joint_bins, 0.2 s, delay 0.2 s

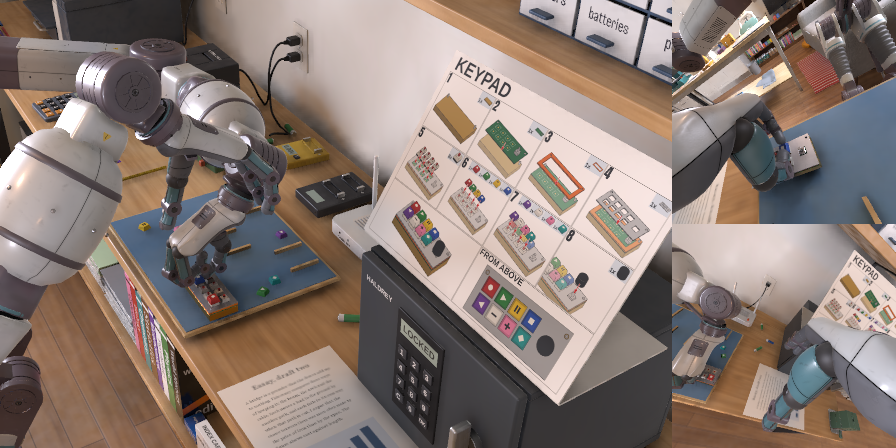R joints 12 78 68 122 88 -98 20, 498 -546 340, 0 0 -100, 100 0 0, 119, tips 21 -14 152, 30 130 154, 6 130 155. L joints 119 -10 -88 77 120 -85 -80, 504 -349 55, -2 1 -100, 97 25 -1, 3, tips 24 -40 134, 27 -72 136, 9 -55 82. Torso joints 278. Camera 243 -1536 1018, 34 75 -57, 92 -40 1

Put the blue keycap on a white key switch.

128 128 128 128 128 128 128 255 128 128 128 128 128 128 128 128 128 128 128 129 128 128 127 128 15 128 130 128 128 125 128 128 128 130 128
